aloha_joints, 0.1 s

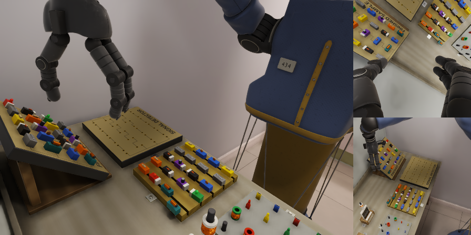R joints 132 15 -131 79 -72 44 26, 882 -126 1074, 0 0 -100, -50 86 0, 119, tips 0 -74 177, 15 67 178, -15 67 178. Torso joints 525. Base. Camera 1048 276 1261, -63 -62 -47, -72 69 7
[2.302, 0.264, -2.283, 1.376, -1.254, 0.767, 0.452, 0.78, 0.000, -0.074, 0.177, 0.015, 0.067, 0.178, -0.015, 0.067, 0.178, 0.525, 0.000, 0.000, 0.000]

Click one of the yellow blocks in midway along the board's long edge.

[2.355, 0.280, -2.275, 1.534, -1.169, 0.753, 0.210, 0.67, 0.000, -0.067, 0.177, 0.015, 0.055, 0.178, -0.015, 0.055, 0.178, 0.524, 0.000, 0.000, 0.000]
